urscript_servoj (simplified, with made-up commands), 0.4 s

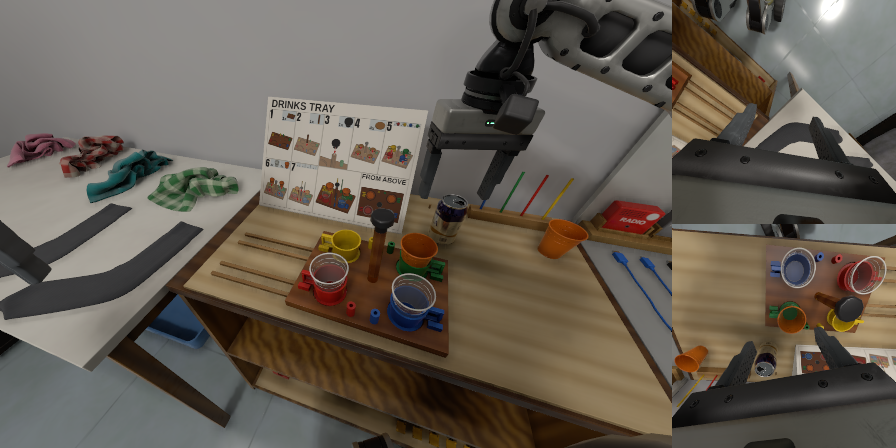R joints 104 61 -80 111 -75 107 -113, 385 -264 242, 0 1 -100, 24 97 1, 82. L joints 119 71 -95 119 -71 105 -131, 345 300 242, 0 0 -100, 0 100 0, 75. Torso joints 344. Base. Head -13 41. Camera 122 -19 445, 73 -16 -66, -22 -98 0
right: servoj([1.8118, 1.0669, -1.4012, 1.9438, -1.3045, 1.8687, -1.9745])
right: rq_move(66)
left: servoj([2.0701, 1.2453, -1.6570, 2.0688, -1.2358, 1.8313, -2.2799])
left: rq_move(82)
set_torso([0.344])
set_base([0.000, 0.000, 0.0000])
set_head([-0.2212, 0.7207])

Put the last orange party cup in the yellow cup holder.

right: servoj([1.8287, 1.2756, -1.4282, 1.8047, -1.3959, 1.9323, -2.0840])
left: servoj([2.0710, 1.2444, -1.6567, 2.0685, -1.2357, 1.8323, -2.2793])
set_base([0.000, 0.000, 0.0003])
